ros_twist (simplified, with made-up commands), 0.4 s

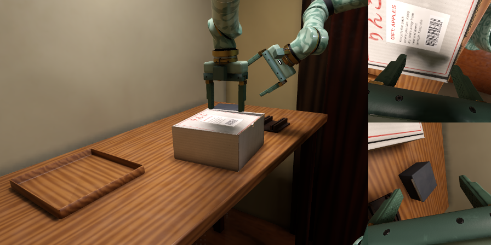R 489 -132 199, 82 0 -57, 57 0 82, 101. L 492 102 162, 1 0 -100, -100 1 -1, 80. Base. Camera 174 809 352, 52 -80 -29, -85 -53 -6

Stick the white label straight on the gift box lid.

right_twist: {linear: {x: 0.000, y: 0.000, z: 0.019}, angular: {x: 0.00, y: 0.00, z: 0.00}}
right_gripper: {position: 0.110}
left_twist: {linear: {x: 0.002, y: 0.243, z: 0.067}, angular: {x: 0.01, y: 0.00, z: 0.00}}
left_gripper: {position: 0.110}
cmd_vel: {linear: {x: 0.000, y: 0.000}, angular: {z: 0.000}}
